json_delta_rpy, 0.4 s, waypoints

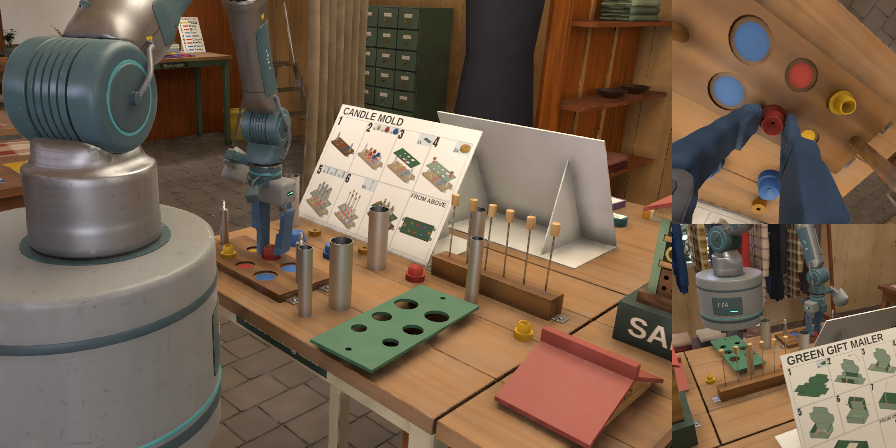R 335 419 37, -1 1 -100, -64 77 1, 29. Base. Camera 60 -791 522, 31 89 -33, 95 -32 3

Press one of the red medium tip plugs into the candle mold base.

{"arm": {"position": {"x": -0.2, "y": -0.1, "z": 6.3}, "rotation": {"roll": -0.6, "pitch": -0.3, "yaw": 0.0}, "grip": 0.47}, "base": {"forward": -0.1, "left": 0.0, "turn_left": 0.0}}
